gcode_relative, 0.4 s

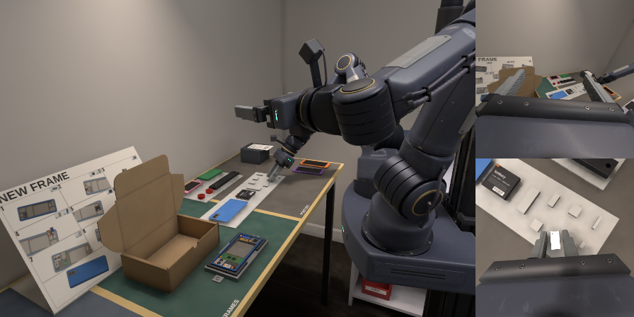R 454 -347 31, 53 26 -81, 43 -90 0, 27. L 349 314 448, 69 -72 -7, -71 -70 10, 110. Camera 243 918 549, 26 -91 -32, -97 -26 -4

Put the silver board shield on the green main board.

T1 G91 G1 X-0.1 Y-0.4 Z-2.4 A0.0 B0.0 C0.0 S14.0
